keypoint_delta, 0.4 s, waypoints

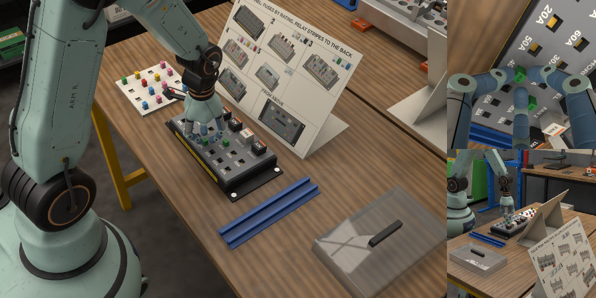R -48 787 726, 1 100 3, 78 -3 62, 19, tips 0 -17 147, 15 8 147, -16 9 147. Base. Camera 861, 0 76 66, 100 0 0

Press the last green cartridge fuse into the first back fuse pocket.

R457458549492500493504501502t500497500i504503500m498502500 B500500500
